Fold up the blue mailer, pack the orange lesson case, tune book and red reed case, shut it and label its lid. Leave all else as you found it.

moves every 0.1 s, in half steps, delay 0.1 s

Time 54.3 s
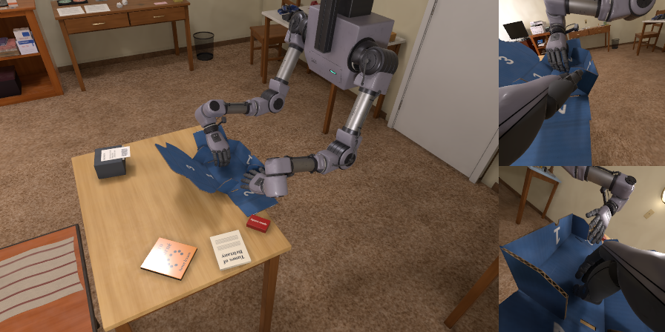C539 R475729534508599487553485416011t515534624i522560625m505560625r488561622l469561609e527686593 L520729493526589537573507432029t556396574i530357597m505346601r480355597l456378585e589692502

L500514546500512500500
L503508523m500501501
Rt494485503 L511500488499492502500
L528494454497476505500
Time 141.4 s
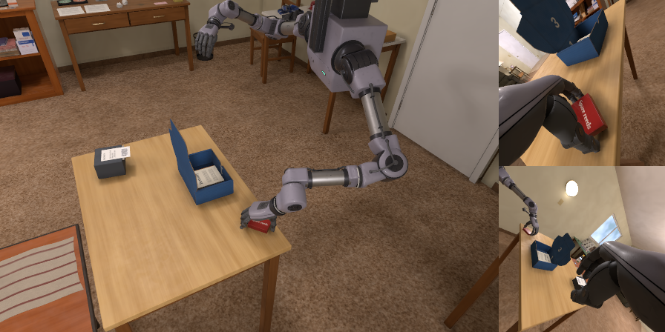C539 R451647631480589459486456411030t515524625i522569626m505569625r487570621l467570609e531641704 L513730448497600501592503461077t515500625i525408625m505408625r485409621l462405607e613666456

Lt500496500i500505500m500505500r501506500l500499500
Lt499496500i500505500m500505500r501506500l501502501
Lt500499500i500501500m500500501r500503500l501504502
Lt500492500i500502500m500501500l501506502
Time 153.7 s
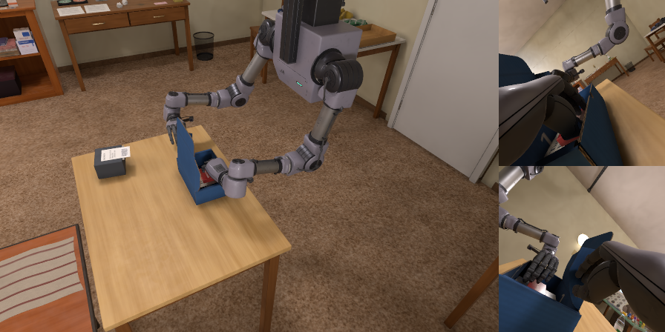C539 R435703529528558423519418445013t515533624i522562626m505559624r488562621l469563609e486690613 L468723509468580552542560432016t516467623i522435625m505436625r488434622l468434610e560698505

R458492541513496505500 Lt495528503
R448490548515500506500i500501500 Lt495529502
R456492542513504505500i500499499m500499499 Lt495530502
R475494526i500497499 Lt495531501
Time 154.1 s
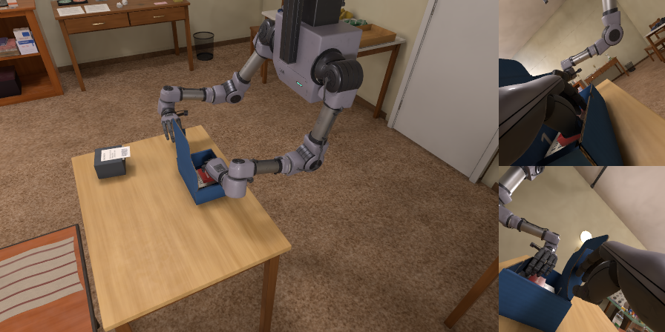C539 R426702537526565429523424439016t515533624i522565626m505562626r488562621l469563609e478685617 L468723508468580552542560432017t516467624i522435625m505435625r488434622l468434610e560698506

R494498508502502501500i500497499
Lt494532501
Ri500499500
Lt494532501
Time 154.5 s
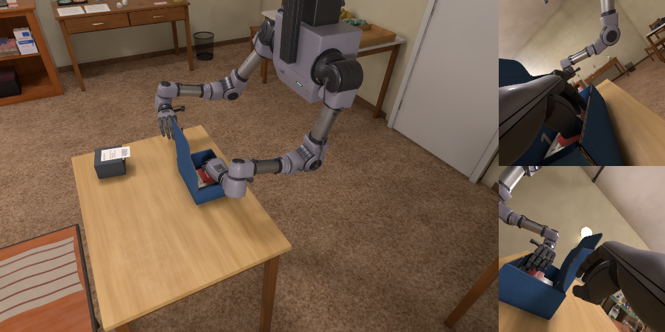C539 R424701539525567430522425437013t515533624i522562625m505561625r488562621l469563609e478684618 L468723509468580552542561432018t516468624i522435625m505435625r488434622l468434610e560698506

Lt494533501
R503500499 Lt494533500
R505502498
Lt494532501
R503500499
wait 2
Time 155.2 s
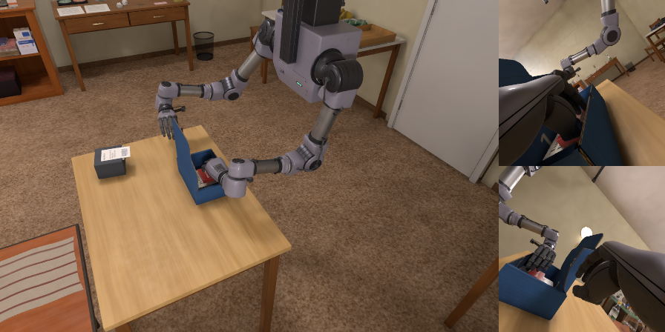C539 R425701539525567430522425437013t515533624i522562625m505561625r488562621l469563609e478685618 L468723509468580552542561432019t515469623i522435625m505435625r488434622l468434610e560698506

R520502517512496504500 L504498497
R549502541527492509500 L504474497
R570502548532492512500 L505458498
R578502536526492511500 L505450498t498515499
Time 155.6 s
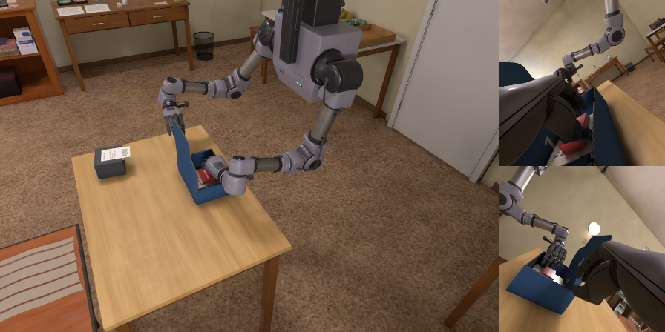C539 R431702545524576440528435429013t515533624i522562625m505561625r488562621l469563609e481685623 L468718509469580551542560432040t511490626i522435625m505435625r488434622l468434610e560698506

R582500516515494506500 L507442486t503489500
R584496494t500499500i500501500m500501500r500501500 L517438466t505477500
R576498458t500496500i500504500m500504500r500504500l499503500 L533450450t504477499
R559504420500500500500t500496500 L543470439t502486499
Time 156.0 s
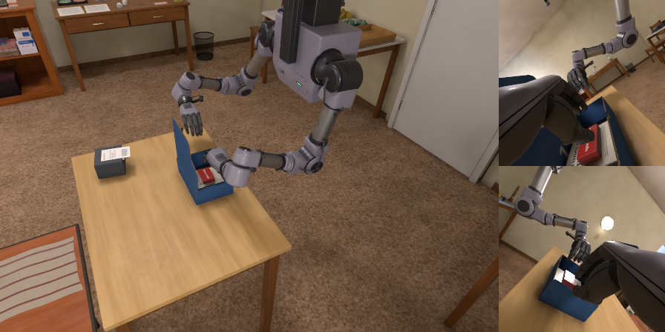C539 R449702548522583449533444424015t515532624i522562625m505562625r488562621l469563609e492687634 L471706504469580551542560432032t514482625i522435625m505435625r488434622l468434610e561698502

R547506401 L548480430
R542510398 L546482429t500499500m500501500r500501500l500502500
R543524405 L523488422504500502500t500497500i500504500m500504500r500504500l501504500
R544542415 L489498409505498503500i500501500m500501500
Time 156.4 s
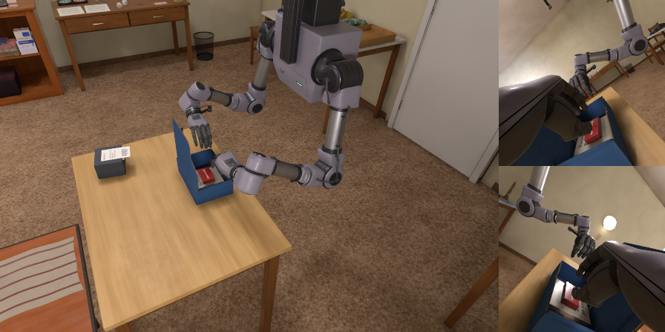C539 R461705524522583448533444424021t515529624i522565625m505565625r488566621l468566609e509698602 L481701487469580552542560432021t515472625i522436625m505436625r488436622l468435610e575695476

R532556438 L466504397507498504500t501492498i500503499m500502499
R515562467 L460504394506498505500t500498500i500501500m500501500
R503558490 L460504398506496505500t500497499i500501500m500501500
R502550496 L463506402505496503500t500493498i500504499m500502499
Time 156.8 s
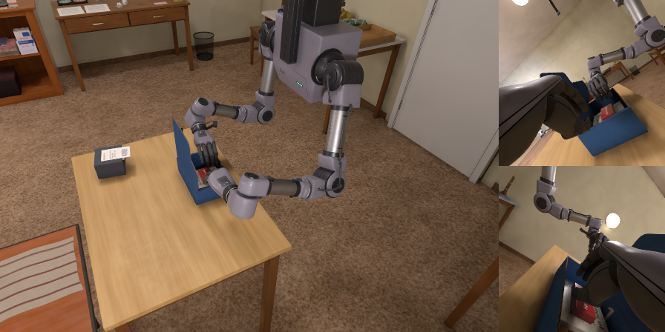C539 R465717515522583449533444424021t515529624i522565625m505565625r488566621l468566609e517699590 L473702464465576555541565436014t515468624i522438625m505438625r488438622l469438610e567688459

R504540497 L452510419505506503500t500500501i500501500m500501500
R501530498 L437512447507518504500t500498500i500501500m500501500
R496520503 L429512490507526504500t501494498i500503499m500502499
Rt499495501 L429514533505530503500t500502500i500499500m500499500
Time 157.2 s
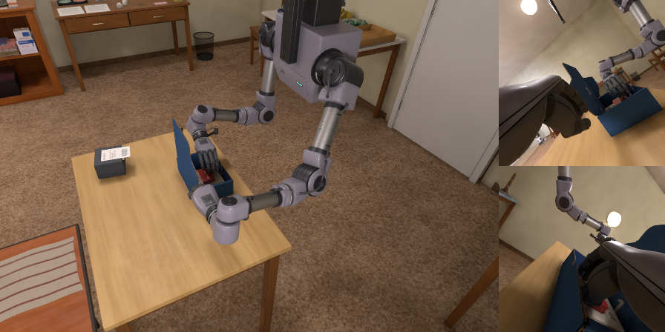C539 R465723515522583449533444424015t517535622i522565625m505565625r488566621l468566609e517698590 L460704453469571563531570436008t515463623i522441624m505440625r488438622l469438610e543677453

Rt498491502 L451512556502526501500i500498501
Rt497489503 L492506546500514500500
Rt497487503 L526504529502502501500
R504508500t496485504 L539506520506494501500
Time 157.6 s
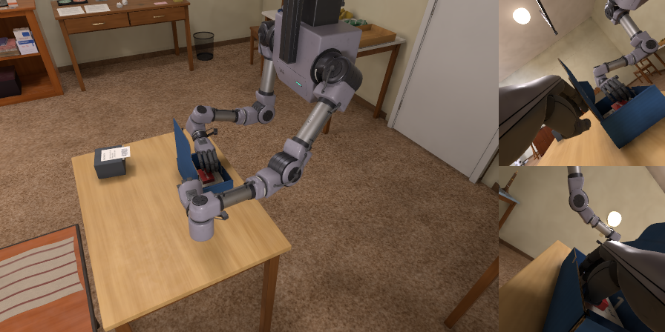C539 R465724515522583449533444424014t517536622i522565625m505565625r488566621l468566609e517699590 L457705462476570568523572434013t515467624i522439625m505439625r488438622l469438610e535676458

Rt496484504 L535504525508490502500
Rt496482504 L529502531510484503500i500499500
Rt495481503 L526500536512480504500i500497501
Rt494479503 L520496540511476506500i500494501
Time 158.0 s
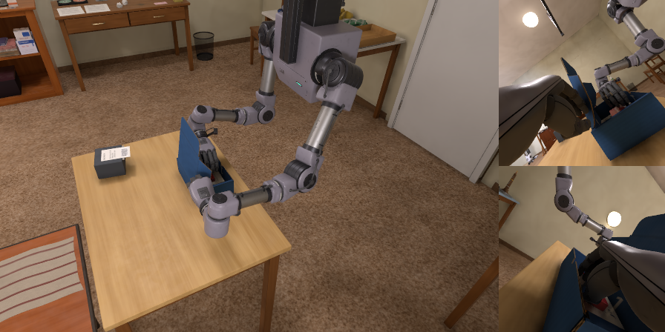C539 R465723515522583449533444424015t517536623i522565625m505565625r488566621l468566609e517699590 L462705467468566569527576440011t515467624i521443624m505439625r488438622l469438610e546683461

Rt494478503 L510494541511474506500i501493502
Rt494477503 L500494543511478506500
Rt494476502 L495494536511484506500i501493502
Rt494475502 L494496520i501494501
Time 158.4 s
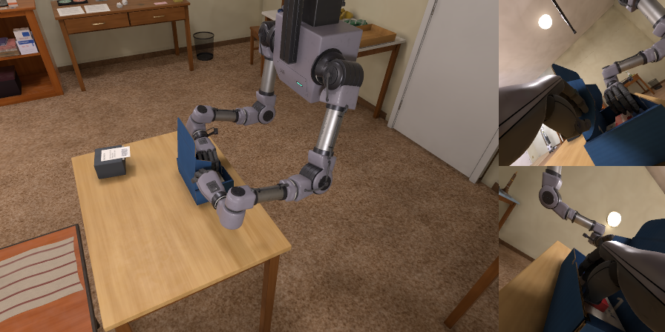C539 R466723515522583448533444424016t516534623i522565625m505565625r488566621l468566609e517699590 L463704476454559566534581452012t515467624i522438625m505441624r488438622l469438610e561691468

Rt494474502 L499498497502500501500i500496501m500497502
Rt494473502 L506494467493504496500m500496502
Rt494473502 L511490440488504492500
Rt494471502 L512490430487500491500i500499500m500499500
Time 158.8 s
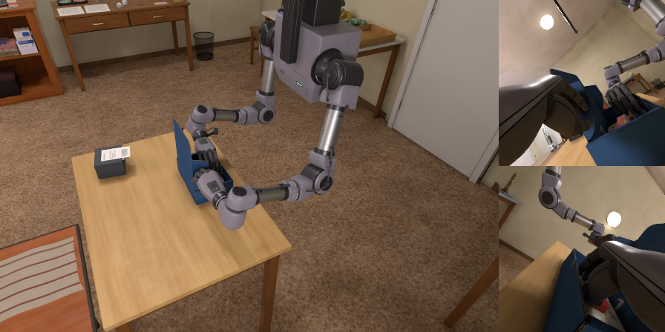C539 R466723515522583448533444424017t516533623i522565625m505565625r488566621l468566609e517699590 L464702469456562565535578449016t515467624i522435626m505438626r488438622l469438610e561689463

Rt494471502 L508490441488496492500i500502500m500501500
Rt493470502 L504496471i500503499
Rt493470502 Li500503499
Rt493469502
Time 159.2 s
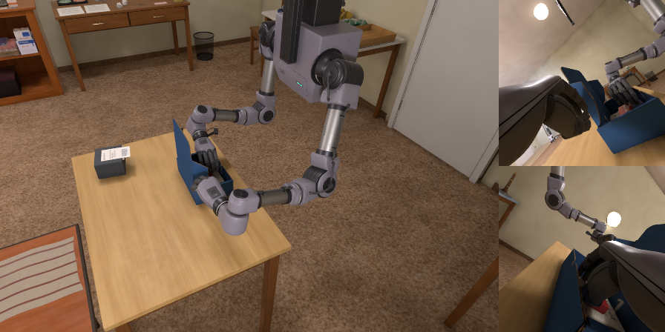C539 R466723515522583448533444424018t516532623i522565625m505565625r488566621l468566609e517699590 L465701461457567561539574445014t515467624i522438625m505439626r488438622l469438610e561686458

Li500501500
hold
Rt493468501
L500500504
hold
Rt493467501
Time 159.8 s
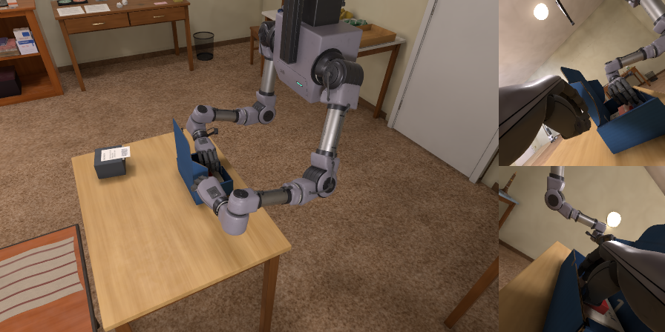C539 R466723515522583448533444424019t516532623i522565625m505565625r488566621l468566609e517699590 L465702462457567561539574445014t515467624i522439625m505439626r488438622l469438610e561687459

hold
hold
R500492504 L496492498504488479500t500504501i500497500m500497500r500497500l499497500
R500468504t493466501 L493486496510476460500t500507501i501493500m500493500r499493500l499493500
R500454504 L493482496510472455500t500510500i501491500m500490500r499491500l498493500
